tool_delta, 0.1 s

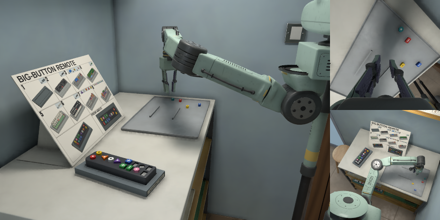R 23 323 1195, 1 100 -1, 93 -1 37, 23. Camera 419, 0 34 94, 100 0 0

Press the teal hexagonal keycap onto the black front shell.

R546529503501501507500
